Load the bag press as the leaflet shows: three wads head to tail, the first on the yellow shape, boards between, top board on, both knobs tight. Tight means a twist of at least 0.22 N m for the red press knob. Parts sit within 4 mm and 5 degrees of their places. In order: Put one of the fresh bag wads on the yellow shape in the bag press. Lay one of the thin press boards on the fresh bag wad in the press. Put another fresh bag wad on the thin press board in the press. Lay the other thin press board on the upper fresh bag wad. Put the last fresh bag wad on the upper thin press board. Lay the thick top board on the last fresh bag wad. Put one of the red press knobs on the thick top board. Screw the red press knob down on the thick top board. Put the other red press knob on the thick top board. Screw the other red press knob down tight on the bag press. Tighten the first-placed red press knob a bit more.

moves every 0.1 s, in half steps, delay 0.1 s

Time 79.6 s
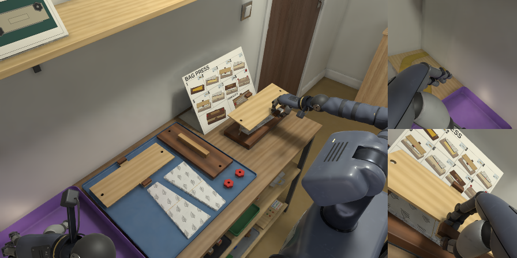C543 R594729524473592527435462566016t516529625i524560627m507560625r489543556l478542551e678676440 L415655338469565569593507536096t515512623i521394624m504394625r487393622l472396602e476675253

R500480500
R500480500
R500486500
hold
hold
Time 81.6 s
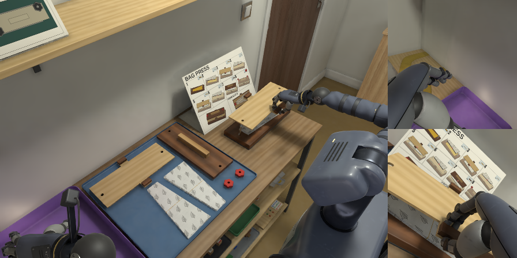C543 R595725524477594523431467565016t515529625i524559627m507560625r489543556l478542551e678676441 L415655338469565569593507536096t515512623i521394624m504394625r487393622l472396602e476675253

R498500500
hold
hold
Rt504520494
hold
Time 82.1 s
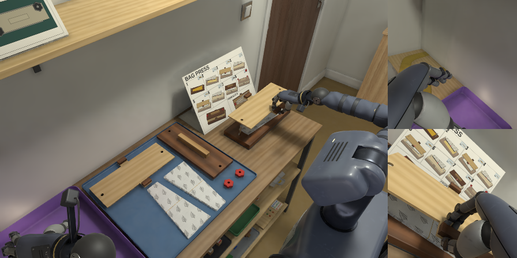C543 R594725524477595523433468567016t515529624i524559627m507560625r489543556l478542551e678676441 L415655338469565569593507536096t515512623i521394624m504394625r487393622l472396602e476675253

R500504498
R500510498
R500512500
R500512500
R500510500
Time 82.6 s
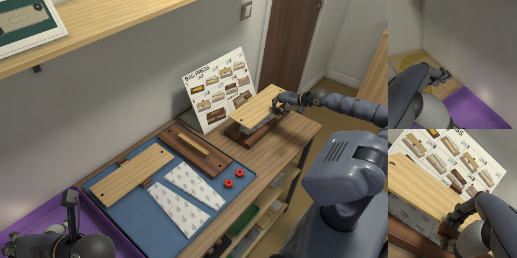C543 R594727524477595523433467567016t516529625i524559627m507560625r489543556l478542551e677676442 L415655338469565569593507536096t515512623i521394624m504394625r487393622l472396602e476675253

R500510500
R500508500
R500506500
hold
hold
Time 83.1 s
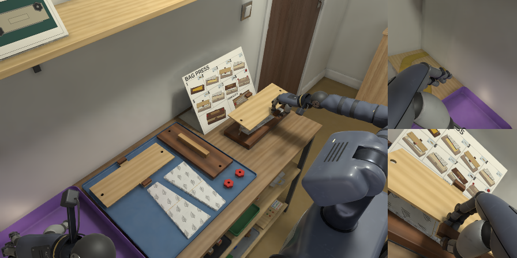C543 R594729524476594523434467567016t516528625i524559626m507559625r489543556l478542551e677676442 L415655338469565569593507536096t515512623i521394624m504394625r487393622l472396602e476675253

R500494500
R500484500
R500480500
R500478500t501520494i498488495
hold
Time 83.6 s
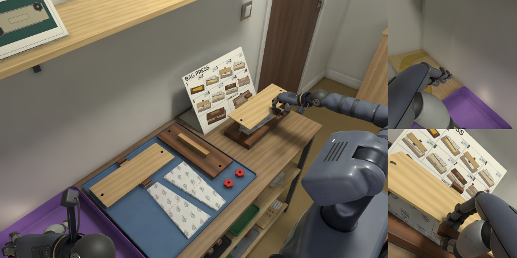C543 R594727524477595523433467567016t516529625i524559626m507560625r489543556l478542551e677676442 L415655338469565569593507536096t515512623i521394624m504394625r487393622l472396602e476675253

hold
hold
hold
hold
R498496502498502498500
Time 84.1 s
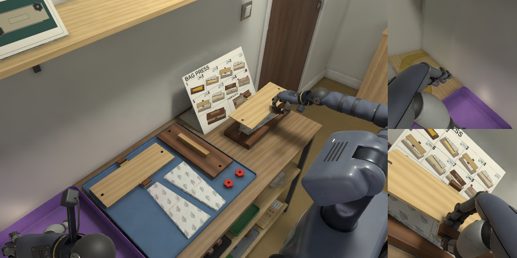C543 R594725524477595523433468567016t515529625i525559626m507560625r489543556l478542551e678676441 L415655338469565569593507536096t515512623i521394624m504394625r487393622l472396602e476675253

R498496502496504496500
R500498502
hold
Rt503520494i498489496
hold
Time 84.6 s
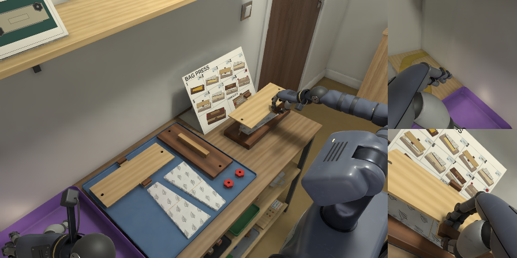C543 R594725524479596521434470569016t515529625i525559626m507560625r489543556l478542551e677676443 L415655338469565569593507536096t515512623i521394624m504394625r487393622l472396602e476675253

hold
R500502498502504500500
R498506496502506500500
R500508498500502502500
R502508502500496502500
R504508502
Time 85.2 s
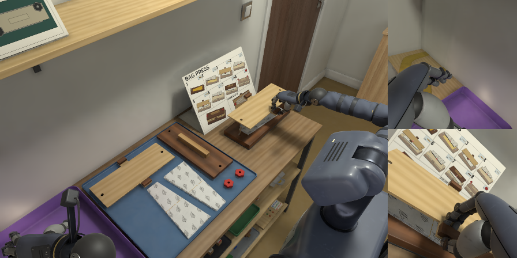C543 R594726524479595521436470570016t515529625i525558626m507560625r489543556l478542551e677675442 L415655338469565569593507536096t515512623i521394624m504394625r487393622l472396602e476675253

R502510500
R500510498
R500508498
R500504500t504520494
hold
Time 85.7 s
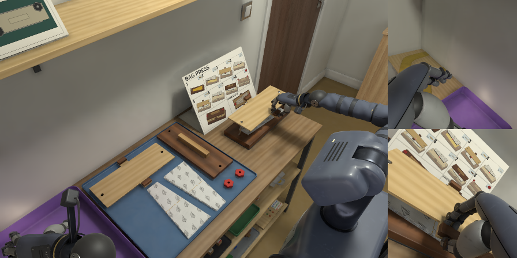C543 R594729524479595521434470569016t515529625i525559626m507560625r489543556l478542551e677675443 L415655338469565569593507536096t515512623i521394624m504394625r487393622l472396602e476675253

R500498500500500500500
hold
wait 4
R502498500
hold
hold
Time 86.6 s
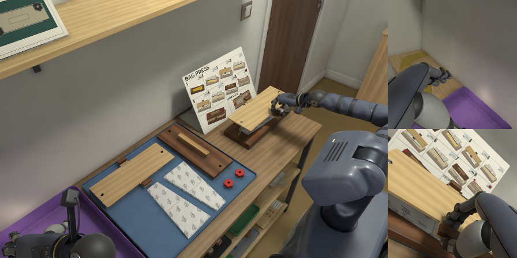C543 R594729524479596521434471569016t516529625i525559626m507560625r489543556l478542551e676676443 L415655338469565569593507536096t515512623i521394624m504394625r487393622l472396602e476675253

R502514500
R502530500
R500538500
R500538500
R500540500
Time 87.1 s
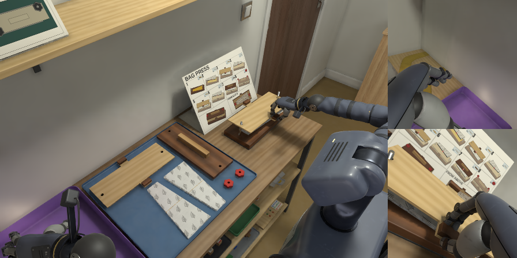C543 R594736525479596521434471569016t516529625i525559626m507560625r489543556l478542551e676676444 L415655338469565569593507536096t515512623i521394624m504394625r487393622l472396602e476675253

R500536500
R502530500
R500520500
R500510500
hold
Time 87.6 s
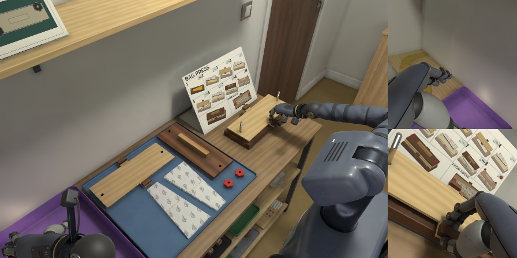C543 R594744524479596521434470569016t516529625i525559626m507560625r489543556l478542551e674676446 L415655338469565569593507536096t515512623i521394624m504394625r487393622l472396602e476675253

R502502500
hold
Rt503516495i497491497m499493497
Rt501505499i499497499m500498499
Rt500499500i500501500m500501500
Rt500498500i501502500m500502500
